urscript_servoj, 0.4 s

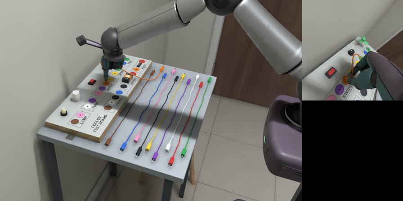R joints 1 57 2 66 -49 49 108, 720 -100 883, 14 4 -99, 26 -96 0, 0, tips 13 37 126, 16 52 126, 6 45 63, -10 42 56, -22 42 51. Torso joints 671. Base. Camera 288 787 1534, 22 -76 -61, -94 -32 7
servoj([0.0240, 0.9968, 0.0333, 1.1529, -0.8521, 0.8562, 1.8779])
rq_move(255)
set_thumb([0.013, 0.037, 0.126])
set_index([0.016, 0.052, 0.126])
set_middle([0.006, 0.045, 0.063])
set_ring([-0.010, 0.042, 0.056])
set_little([-0.022, 0.042, 0.051])
set_torso([0.671])
set_base([0.000, 0.000, 0.0000])

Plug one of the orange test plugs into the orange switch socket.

servoj([0.0225, 0.9936, 0.0313, 1.1573, -0.8445, 0.8637, 1.8694])
set_thumb([0.016, 0.054, 0.120])
set_index([0.019, 0.037, 0.120])
set_ring([-0.011, 0.043, 0.055])
set_little([-0.021, 0.041, 0.052])
set_base([0.000, 0.000, -0.0001])
